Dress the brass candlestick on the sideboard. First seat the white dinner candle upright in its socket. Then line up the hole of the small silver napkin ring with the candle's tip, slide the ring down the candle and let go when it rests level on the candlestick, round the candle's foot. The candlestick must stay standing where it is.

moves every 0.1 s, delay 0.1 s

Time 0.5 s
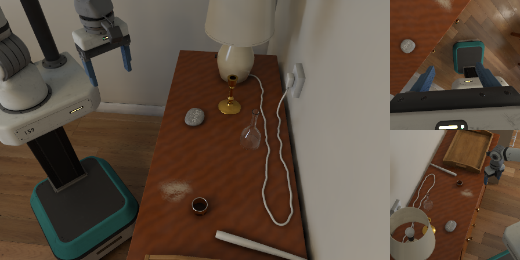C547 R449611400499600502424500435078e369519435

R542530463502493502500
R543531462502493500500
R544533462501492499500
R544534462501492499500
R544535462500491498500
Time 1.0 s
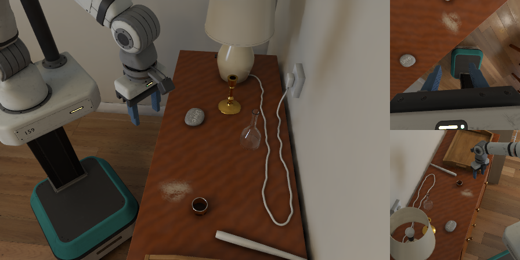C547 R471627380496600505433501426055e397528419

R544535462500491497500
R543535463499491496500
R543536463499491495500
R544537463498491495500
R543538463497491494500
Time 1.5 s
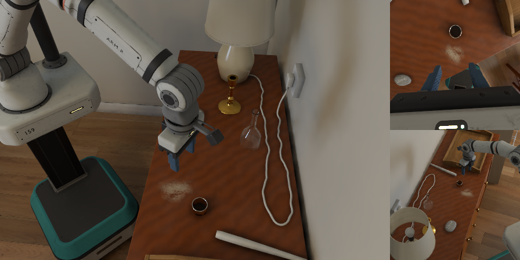C547 R494645361500600505446504416055e419547403

R543539464497491493500
R543539464496491493500
R543540463495491493500
R541539465495491492500
R539537467494491491500
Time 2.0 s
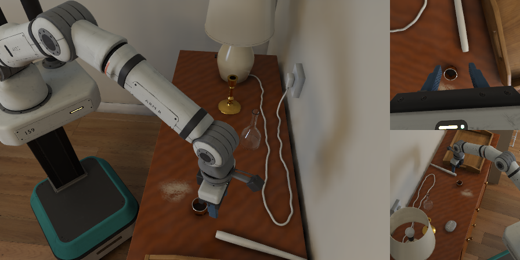C547 R513664343508600500459503409055e435574390

R532530473494493492500
R523521482495495494500
R513510490497497496500
hold
R502499499
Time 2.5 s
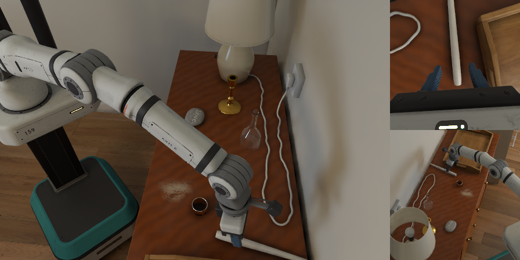C547 R527678331519598494470500405055e441598384

hold
hold
R500501500
R500508500
R500517500
R501525499
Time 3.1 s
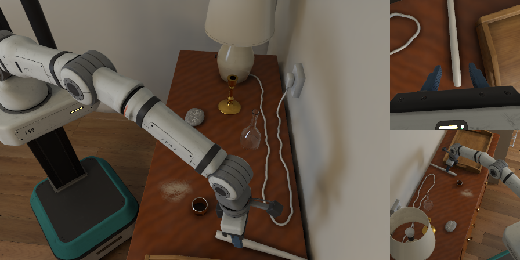C547 R528679331520598494470500405055e441599384

R501527499499500499487
R500523500
R500513500
hold
R500501500
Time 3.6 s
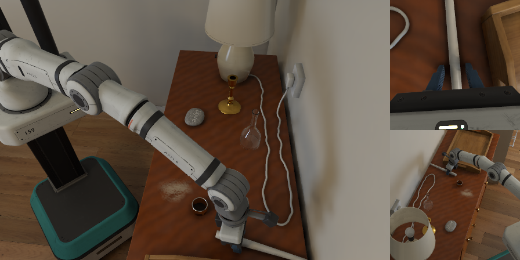C547 R528690331520598493470499405042e442606384

R499499500500500500460
R499499500500500500460
R500499500500500500467
hold
hold
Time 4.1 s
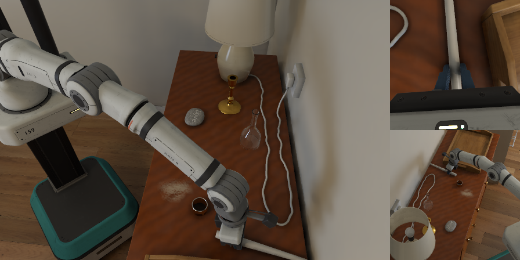C547 R528691331520598493470499405020e442606383

hold
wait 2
R496493501
R492486502
R486474505
R481468510499500499500
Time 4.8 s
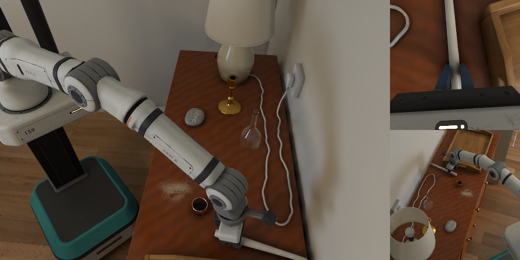C547 R527688331520598493470499405019e441601384

R483465521498500497500
R487467532496499495500
R493468541495498492500
R496469547494498490500
R497469552493498488500
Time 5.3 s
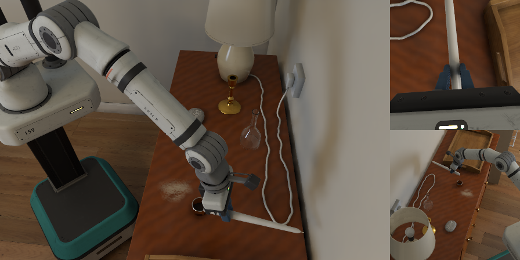C547 R520672343528595488471496404019e434571392

R498469556493497486500
R500469559493495484500
R501470559492493483500
R503471560492492481500
R504472562492491480500
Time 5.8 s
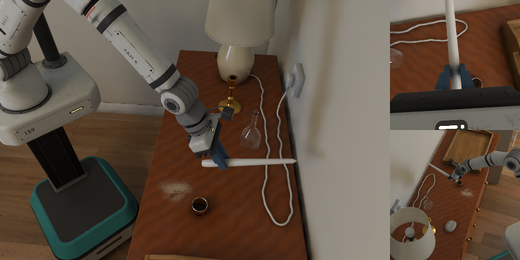C547 R519656372553582479476490403019e424547412

R506473564494491479500
R508475567495490478500
R509477567497490476500
R510479566499490475500
R511481567501490475500
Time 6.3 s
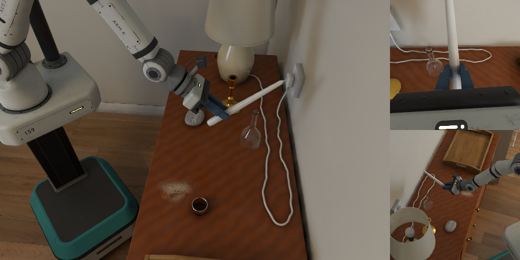C547 R522642406583553482487486402019e418538427

R512484568502490475500
R514486569504489473500
R515488568505488472500
R515492566506488472500
R514496562507489473500
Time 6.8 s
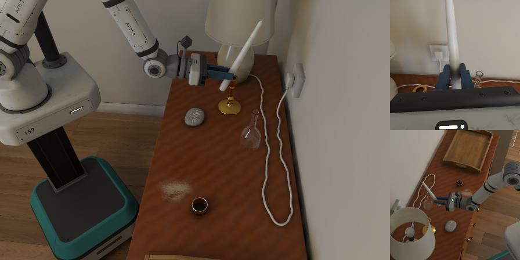C547 R529634441599510500501493400019e428545440

R511504548506491478500
R508511532505493484500
R504513516
R502512506501499497500
hold
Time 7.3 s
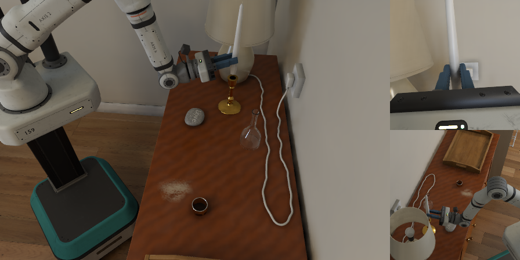C547 R533636462596477513513500401019e443564450

hold
R500500499
hold
R500501500
R500503500
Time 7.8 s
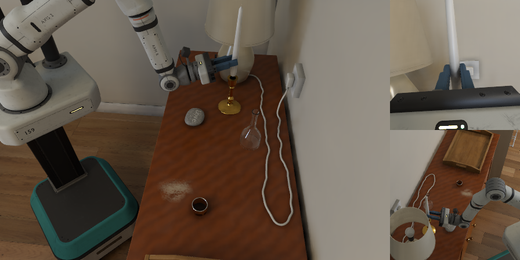C547 R534638463596476513513500401019e444566450

R500506500
R499510499
R500514499
R500516500
R500517500
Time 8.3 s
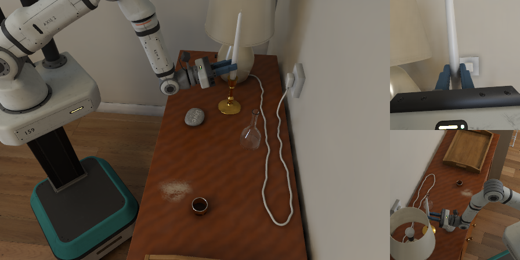C547 R534643463596476513513500401019e446569450

R500513500
R500509500
hold
R500503500500500500500
hold
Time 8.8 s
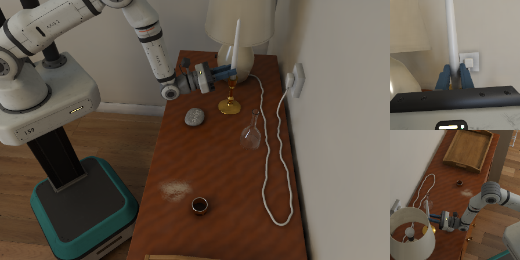C547 R534647463596475513513500401019e448574451

hold
R500503500500500501521
hold
hold
hold
hold
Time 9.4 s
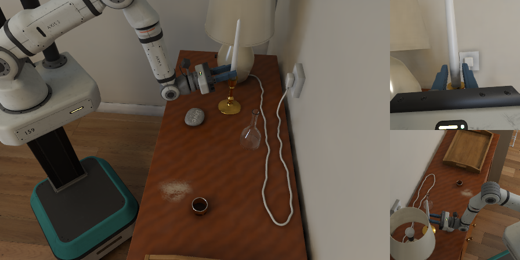C547 R534648463596476513514500401033e448574451

R500499500
hold
hold
R493499499
R485500497
R473500492499501502500
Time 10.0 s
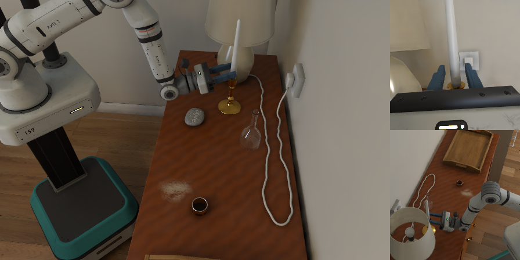C547 R532648463596476513514500401040e448574451

R465500485499502505536
R462501473499504511500
R462502461499506517500
R465504450499508521500
R468505443499510522500
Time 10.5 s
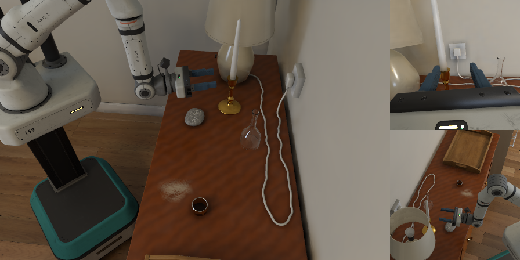C547 R514649450600495507507500400064e442563446

R472507439499512521500
R475508438500513520500
R479509437502513518500
R483510435502513517500
R488512434502513516500
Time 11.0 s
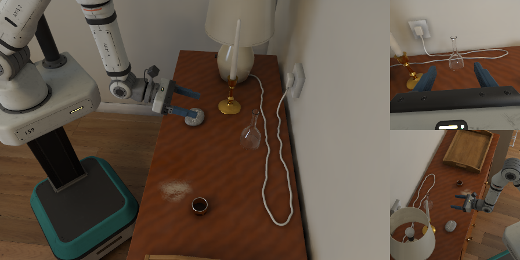C547 R501653418595529487486500401076e428546430

R492512435503514514500
R496513436503513513500
R499514436503512512500
R503515436504512511500
R507516438504511510500
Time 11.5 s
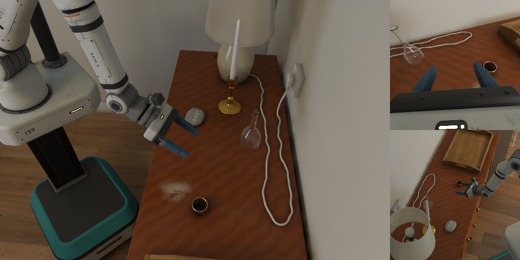C547 R498660384580551469465500406076e421543415

R511516440503510508500
R512518444503509507500
R510522456503507506500
R508524469502504504500
R504521484501502502500
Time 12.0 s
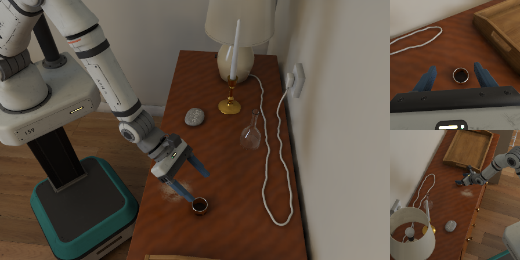C547 R503670357567563462451500413076e423551402

R502516494
R500508499
hold
hold
hold
hold
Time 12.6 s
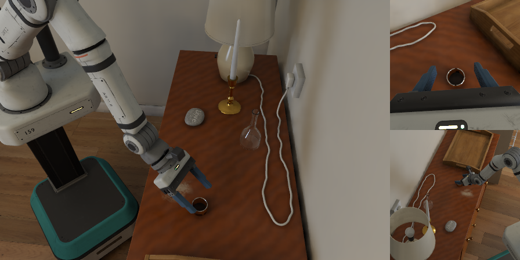C547 R504676354566564461450500413076e427556398

R500508501
R500518501
R501527501
R501530500500500500488
R500523500
R499514501
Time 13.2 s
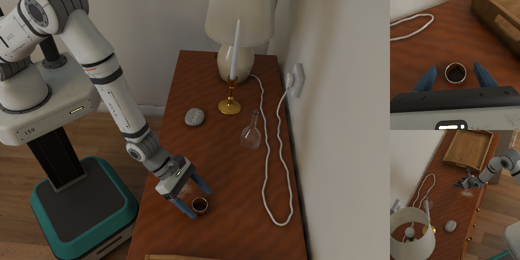C547 R504684354566564462450500413076e431564396

hold
hold
R500500500
R500500500500501500460
R500500500500501500460
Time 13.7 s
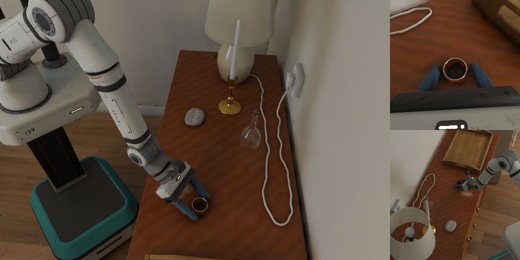C547 R504689354566564461450500413064e433566395

R500500500500500500460
R500500500500500500460
R500500500500500500490
R500500500500500500490
R500500500500500500490
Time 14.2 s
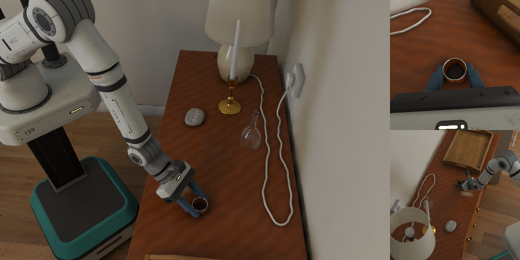C547 R504689354566564461449500414044e433566395

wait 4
R500491501
R500480503499499500500
R502466511499498501500
R504457522499496502500
R507453535499494503500
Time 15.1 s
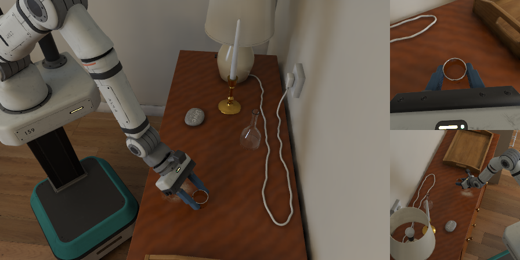C547 R504679357566564462451499413044e430561398

R508455544499492504500
R509456549499491504500
R510456551499491503500
R510456551500491502500
R510456551500490501500
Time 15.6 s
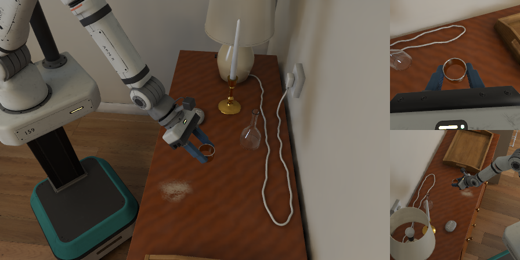C547 R509656381567567470464494407044e420542415

R510457551501489500500
R510457551501489500500
R510456551501490500500
R510455552502490499500
R511455552502490498500
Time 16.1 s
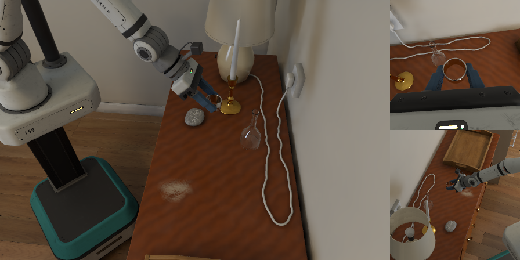C547 R514633407571568483482495402044e407531429

R511455552502489498500
R511455553501489499500
R511455553501489498500
R510455553502490498500
R510457553502490498500
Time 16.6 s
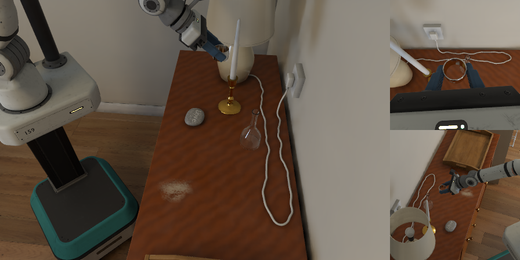C547 R519610434575566499500498400044e396525437

R514462550501491498500
R518470546501492498500
R524483540501495499500
R526494532
R523500523
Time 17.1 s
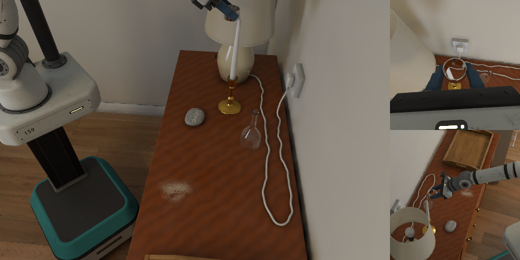C547 R528595457576564510513499401044e396525442

R515500515
R507499506
hold
R500500500
hold
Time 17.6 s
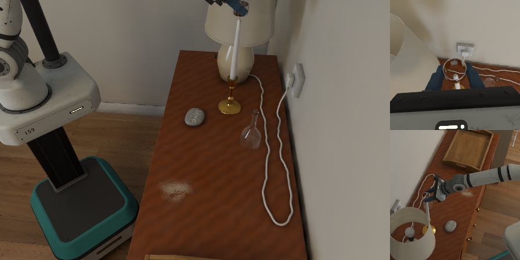C547 R534595463576564510513500401044e402528445

R500501500
R500504500500499500500
R500508501
R500517501
R500528501
R500539501
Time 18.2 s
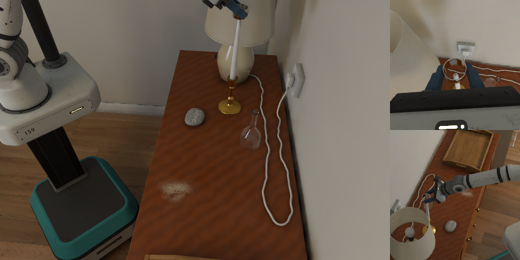C547 R534599463576564510514500401044e404529445

R500545501
R499547501
R499546501
R499545501
R499546501499500500500
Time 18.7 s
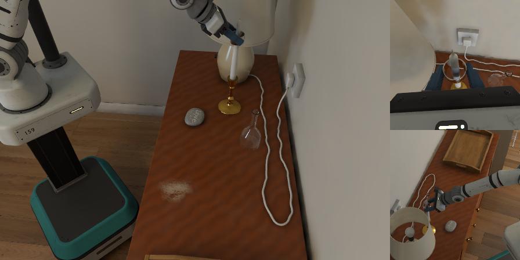C547 R534622463576564511514500401044e412534446

R499548501
R500549501
R500544501
R499535501
R499522501
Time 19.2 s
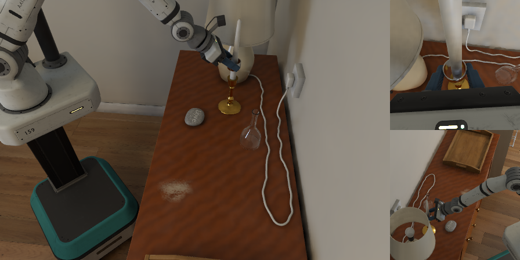C547 R534646464576564510514499401044e425543448

R499512501
R500504501
hold
R500500500
hold
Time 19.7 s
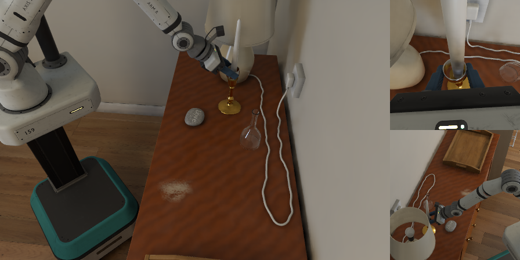C547 R534653464576564510514499401044e428546449

hold
R499501501
R499502503
R500503503
R500503501
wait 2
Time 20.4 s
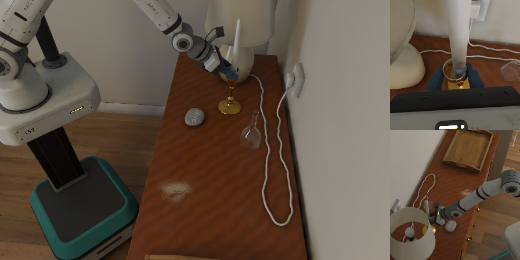C547 R534654465576564510514499401044e429547450

hold
R500500500500499500510
R500500500500499500503
hold
hold
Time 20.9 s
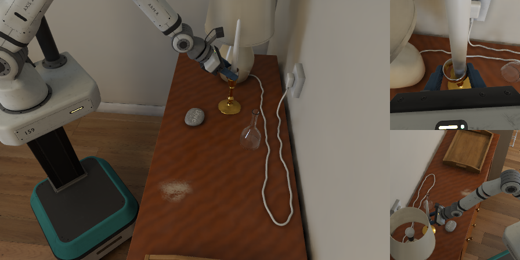C547 R534654465576564511515499401047e429547449

R500500500
hold
hold
hold
hold
R500500500500500500517
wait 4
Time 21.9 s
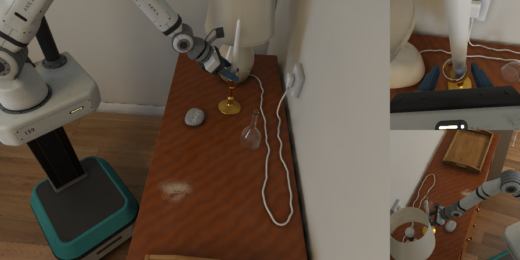C547 R534654465576564511515499401064e429547449

hold
R496499500
R490498499
R480495497
R468492495
R459487494
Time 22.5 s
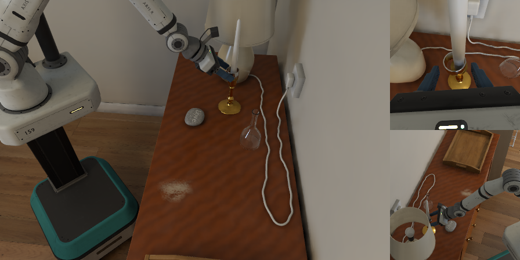C547 R528653464576564511515499401064e426545449

R455483494
R460483495
R470487496
R482493497
R492497499
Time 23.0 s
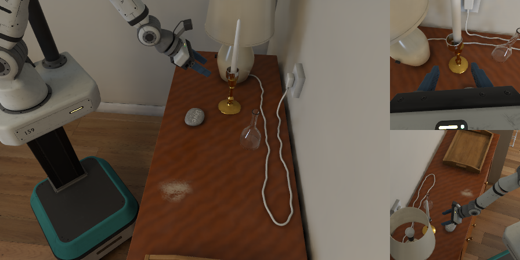C547 R509646462576564511515499401064e412533447

hold
hold
hold
hold
hold
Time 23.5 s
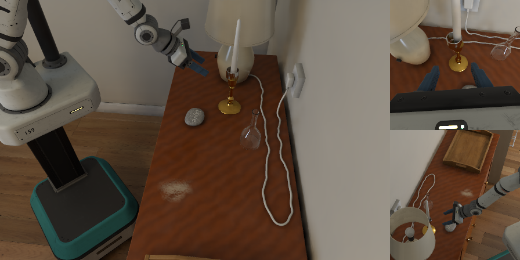C547 R508645462576564511515499401064e410532447

hold
hold
hold
hold
hold
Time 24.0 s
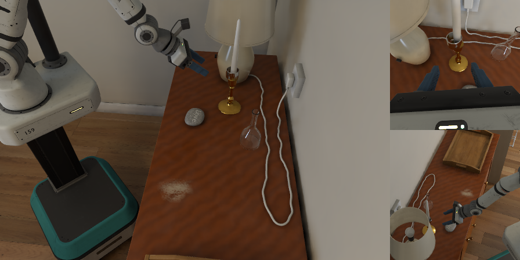C547 R508645462576564511515499401064e410532447

done
